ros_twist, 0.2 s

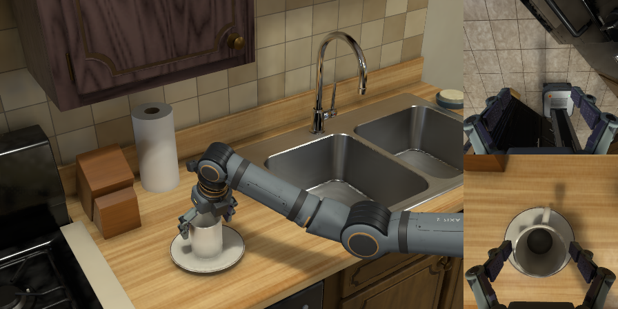R 724 -358 242, 24 -24 -94, -71 -71 0, 102. L 641 216 169, 0 0 -100, 0 -100 0, 106. Camera 394 601 1024, 23 -83 -50, -97 -24 -4

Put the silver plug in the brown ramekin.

right_twist: {linear: {x: -0.046, y: -0.033, z: 0.143}, angular: {x: 0.01, y: 0.02, z: -0.05}}
right_gripper: {position: 0.102}
left_twist: {linear: {x: 0.000, y: 0.000, z: 0.000}, angular: {x: 0.00, y: 0.00, z: 0.00}}
left_gripper: {position: 0.106}
